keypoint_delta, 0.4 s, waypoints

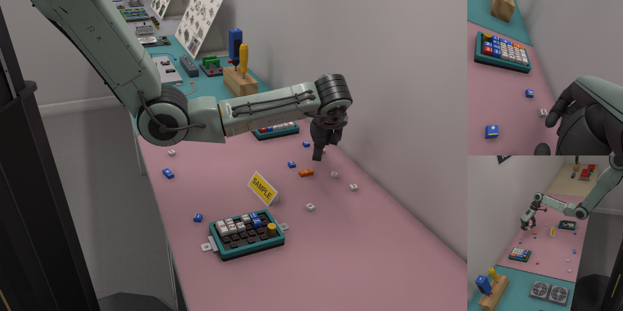R 225 549 865, 2 100 5, 32 -5 95, 15, tips 22 32 128, 23 79 130, 8 53 89, -13 48 80. Base. Camera 603, 0 54 84, 100 0 0

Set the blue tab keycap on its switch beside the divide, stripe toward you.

R500517595509499501482500496t500502500i500497499m500499499r500501499 B500500500
